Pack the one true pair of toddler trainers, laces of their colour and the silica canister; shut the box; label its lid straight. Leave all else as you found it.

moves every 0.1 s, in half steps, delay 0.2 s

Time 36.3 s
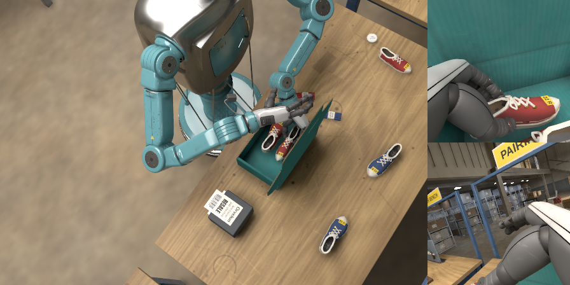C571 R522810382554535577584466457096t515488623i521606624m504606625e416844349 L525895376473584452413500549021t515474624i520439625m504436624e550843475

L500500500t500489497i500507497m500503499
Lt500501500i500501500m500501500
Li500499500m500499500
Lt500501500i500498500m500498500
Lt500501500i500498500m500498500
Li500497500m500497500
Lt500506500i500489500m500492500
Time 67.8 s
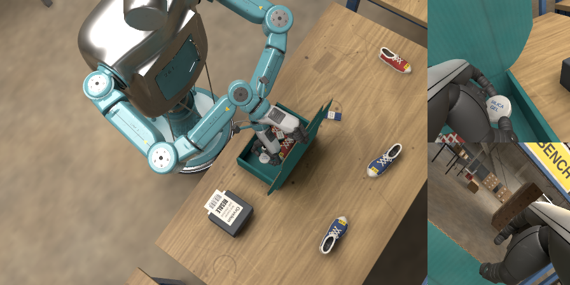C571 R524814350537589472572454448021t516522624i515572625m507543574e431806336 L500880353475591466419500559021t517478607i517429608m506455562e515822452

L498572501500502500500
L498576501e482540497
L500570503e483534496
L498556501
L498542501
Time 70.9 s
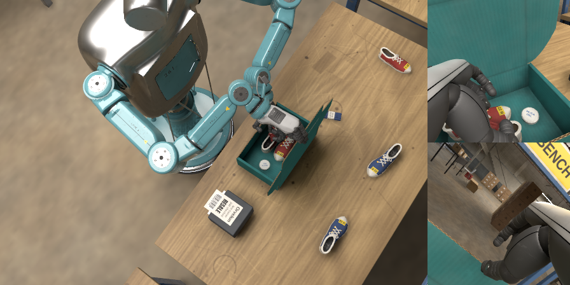C571 R524814350537589472571454447016t515525624i515568625m506543575e431806336 L503872378471585456417501556027t517482607i517424607m506457574e524821484

L513522582492498507500e486508597
L509518559494498505500e486502568
L505510530
hold
L500502500
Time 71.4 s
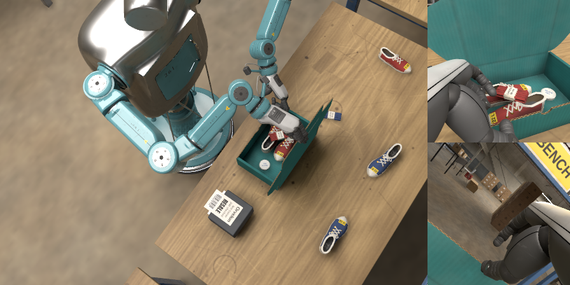C571 R524814350537589472571454447016t515525624i515568625m506543575e431805336 L507876399467579448416500554027t517482607i517424607m506457574e522823506

hold
L500500500i500500501
Lt500501503i499497506m500500504
Lt501509513i500488515m499497521
Lt500519517i502477516m498475543
Lt500526512i504475509m498451544
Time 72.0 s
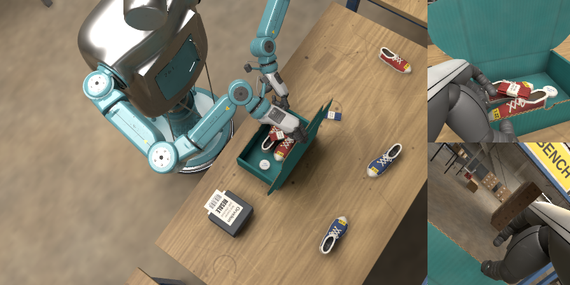C571 R524814350537589472571454447016t515525624i515568625m506543575e431806336 L507876399467579448416500554029t517483609i516422612m506457577e522823506

Lt501521504i505485502m499442528
Lt499510500i504494499m500466510
Lt498504499i502499500m500481500
Lm500492499
hold
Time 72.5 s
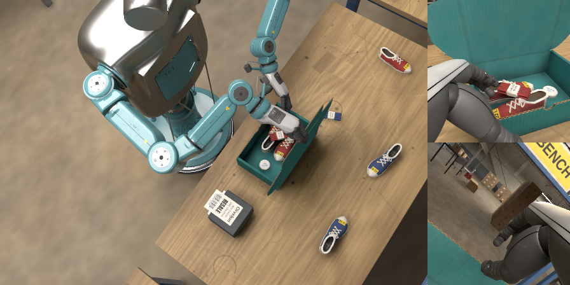C571 R524814350537589472571454447016t515525624i515568625m506543575e431806336 L507876399467579448416500554096t517511624i521395624m504400626e522823506

hold
Rt500495501i500506501m499500505
Rt500485502i500519502m499505522
Rt500472501i503526501m497528543
Rt500470498i503528498m496551544
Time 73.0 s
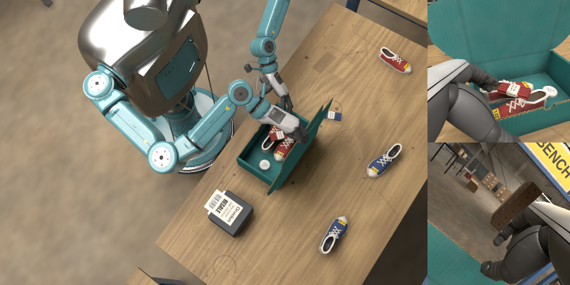C571 R524814350537589472571454447025t515520625i515576627m506543582e431806336 L507876399467579448416500554096t515512623i521394624m504394625e522823506

Rt500478497i505519497m499557526
Rt500487497i504511497
Rt500494499m502518500
Ri501502500
hold
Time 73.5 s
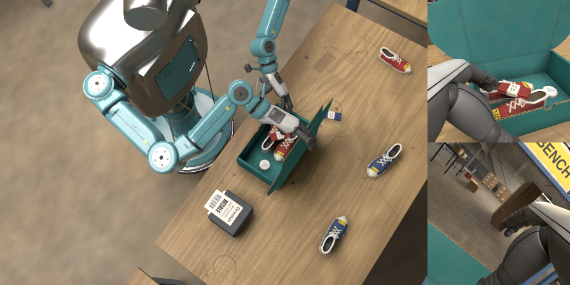C571 R524814350537589472571454447096t515488623i521605624m504605625e431806336 L507876399467579448416500554096t515512623i521394624m504394625e522823506

hold
R500504500t500504501i500490501m500495499 L500502500t500491501i500504501m500505500
R500506500t500509501i500491501 L500506500t500490501
R500508500t500509501i500493501m500496500 L500508497i500505501m500505500
R500508500t500507500i500494500m500494500 L500508497t500494500i500506500m500505500
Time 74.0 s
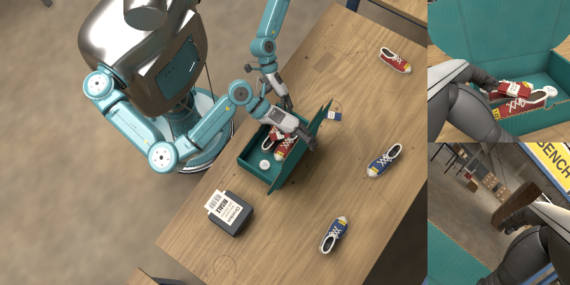C571 R524815350537589472571454447094t515492624i521598625m504603625e431806336 L507877399467579448416500554092t515505624i521398625m504397625e521823506

R500510500t500506500i500494500 L499508498t500494500m500505500
R500510500t500506500m500495500 L499508498t500493500i500504500m500505500
R500510503t500507500i500495500m500495500 L499508498t500492500i500505500m500505500
R498508501t500506500i500494500m500495500 L499508498t500492500i500505500m500505500
R500508500t500506500m500495500 L499508498t500493500i500505500m500505500
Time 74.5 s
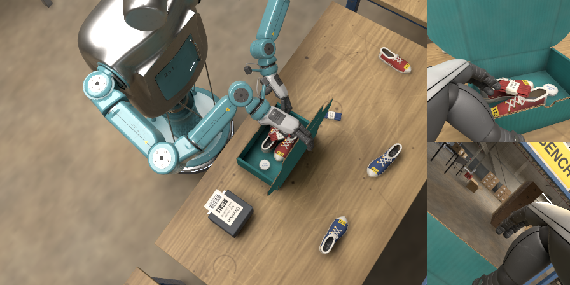C571 R524817350537589472571454447075t515503624i521590625m504596625e431807336 L507879398467579448416500554075t515495624i521405625m504404625e521825505

R500508500t500505500i500495500m500495500 L499508498t500495500i500505500m500505500
R500508500t500505500i500495500m500495500 L499508498t500496500i500505500m500505500
R500506500t500505500i500495500m500495500 L499508498t500496500i500505500m500505500
R500506500t500505500i500495500m500495500 L499506498i500505500m500505500
R500508500t500504500i500495500m500495500 L499506498t500497500i500505500m500505500
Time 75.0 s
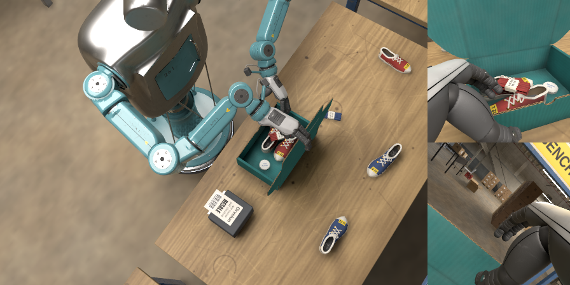C571 R524819350537589472571454447059t515511624i521582625m505588625e430809336 L506881398467579448416500554059t515487624i521414625m504412625e521826504

R500508500t500504500i500495500m500495500 L499506498t500497500i500505500m500505500
R500506500t500504500i500495500m500495500 L499506498t500497500i500505500m500505500
R500506500t500504500i500495500m500495500 L499506498t500497500i500505500m500505500
R500508500t500503500i500495500m500495500 L499506498t500497500i500505500m500505500
R500508500t500503500i500495500m499495500 L499506498i500505500m500505500
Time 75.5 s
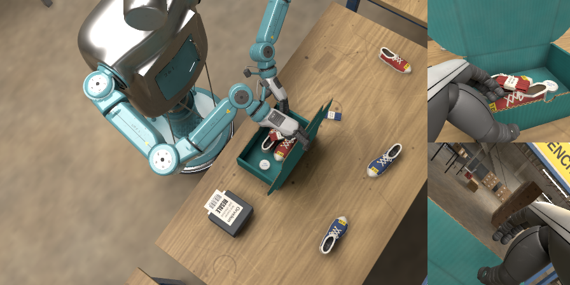C571 R524821350537589472571454447045t515517624i521574625m505580625e430810336 L506883398467579448416500554047t515482624i521421625m504420625e521827504

R500506500t500503500i500495500m499495500 L499506498t500497500i500505500m500505500
R501504502t500504500i500495500m500495500 L499506498t500497500i500505500m500505500
R501504502t500504500i500495500m500495500 L502506499t500497500i500505500m500505500
R500506500t500504500i500495500m500495500 L502504499t500497500i500505500m500505500
Rt500504500i500495500m500495500 L499504498t500497500i500505500m500505500
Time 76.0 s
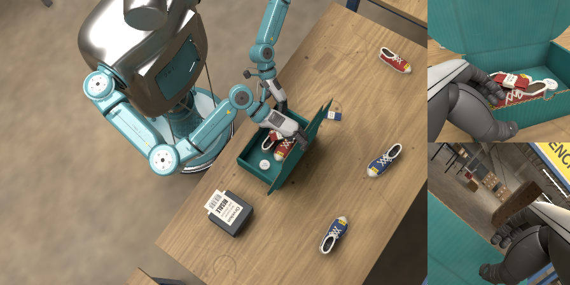C571 R524822350537589472571454447033t515522624i521566625m504572625e430811336 L506884397467579448416500554035t516478624i521429625m504428625e520828503

Rt500504500i500495500m500495500 Lt500497500i500505500m500505500
Rt500504500i500495500m500495500 Lt500496500i500505500m500505500
Rt500504500i500495500m500495500 Li500505500m500505500
R500502500t500504500i500495500m500495500 Lt500496500i500505500m500505500
Rt500504500i500495500m500495500 Lt499496500i500505500m500505500
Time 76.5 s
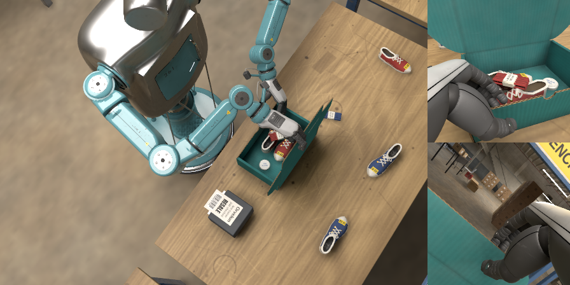C571 R524823350537589472571454447020t515527624i521559626m504564625e430811336 L506885397467579448416500554023t516474624i521437626m504435625e520829503

Rt500504500i500494500m500495500 Lt499496500i500506500m500505500
Rt500505500i500494500m500495500 Lt500496500i500506500m500505500
Rt500505500m500495500 Lt500496500i500506500m500505500
Rt500505500m500495500 Lt500496500i500506500m500505500
R497500503t499500500m500495500 Lt500496500m500505500
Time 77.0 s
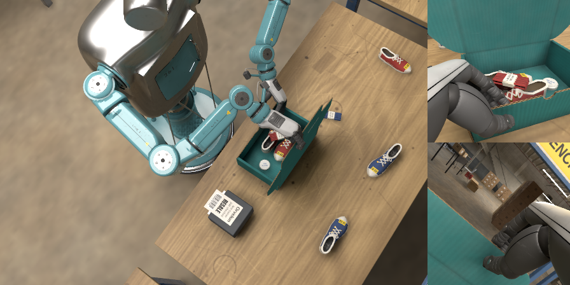C571 R524823350537589472571454447007t516533624i521552626m504557625e430811336 L506885397467579448416500554009t515468624i521445626m504443625e520829503

R488502511496500493500t500502500i500496499m500499500 Lt500495500i500501499m500501500
R478504517491500487500t500509497i499491497m500499499 Lt500495500
R472508519488500484500t501516495i499488496m500498498 Lt500495500
R470510521488500484500t502520492i498486494m500496497 Lt500498499i500504499m500502499
R472516519486500483500t502519493e486516491 Lt501492497i499509497m500505498
